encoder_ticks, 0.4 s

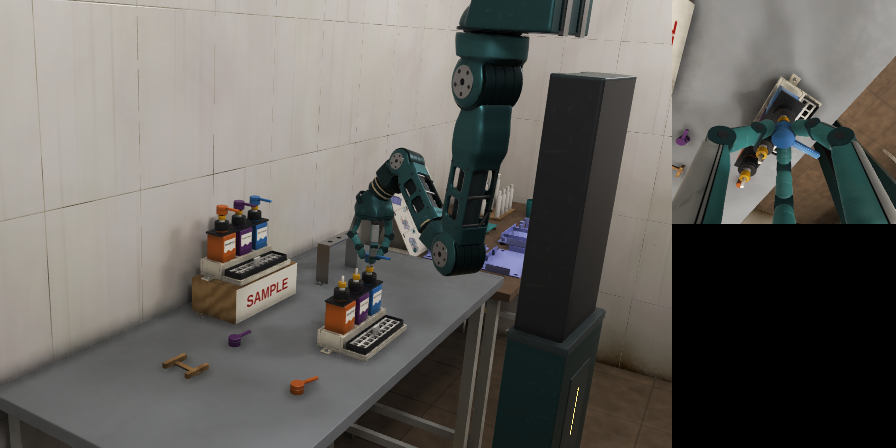R joints 28 -1 130 22 -94 152, 371 -110 184, 0 0 -100, -99 -14 0, 23, tips 0 -21 152, 17 10 153, -17 10 152. Torso joints 836. Base. Camera -455 1214 702, 55 -79 -28, -81 -59 6
2370,2031,3529,2303,973,3779,23,0,-21,152,17,10,153,-17,10,152,836,0,0,2048

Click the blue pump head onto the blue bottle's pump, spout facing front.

2371,2027,3524,2303,982,3775,9,0,-16,150,13,6,151,-13,6,150,836,0,0,2048
